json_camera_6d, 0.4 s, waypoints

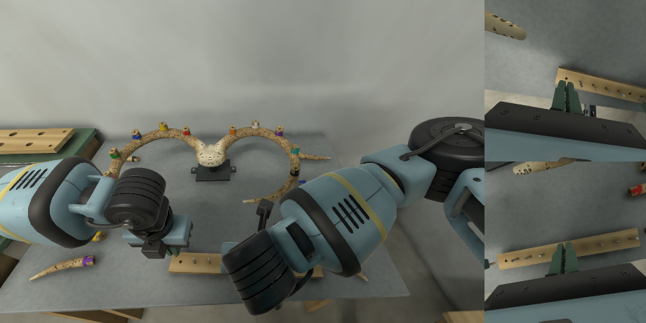R 22 202 436, 1 34 94, 100 1 -1, 4. L -157 200 442, 0 69 72, 100 1 -1, 4. Base. Head 0 46. Camera 536, 0 -70 -72
{"right": {"position": [0.022, 0.202, 0.436], "rotation": [0.010, -0.941, 0.338, 1.000, 0.006, -0.013], "gripper": 0.004}, "left": {"position": [-0.157, 0.200, 0.442], "rotation": [0.011, -0.719, 0.695, 1.000, 0.008, -0.007], "gripper": 0.004}, "base": [0.000, 0.000, 0.000], "head": [-0.002, 0.798]}

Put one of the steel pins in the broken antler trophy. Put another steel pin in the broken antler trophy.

{"right": {"position": [-0.042, 0.068, 0.439], "rotation": [-0.126, -0.932, 0.341, 0.990, -0.096, 0.102], "gripper": 0.000}, "left": {"position": [-0.224, 0.082, 0.392], "rotation": [-0.174, -0.704, 0.688, 0.985, -0.127, 0.119], "gripper": 0.000}, "base": [0.000, 0.000, 0.000], "head": [-0.002, 0.798]}
